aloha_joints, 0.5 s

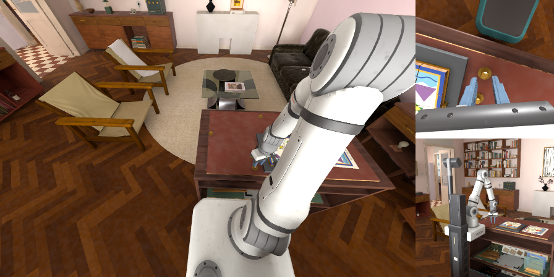R joints 17 17 144 1 19 141, 359 -88 885, 0 0 -100, -38 93 0, 27. Torso joints 505. Base. Head 3 52. Camera -1 154 1530, 62 3 -78, 5 -100 0
[0.290, 0.304, 2.505, 0.011, 0.333, 2.457, 0.25, 0.505, 0.000, 0.000, 0.000, 0.052, 0.900]

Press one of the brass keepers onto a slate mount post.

[0.289, 0.393, 2.511, 0.016, 0.239, 2.451, 0.25, 0.505, 0.000, 0.000, 0.000, 0.052, 0.899]
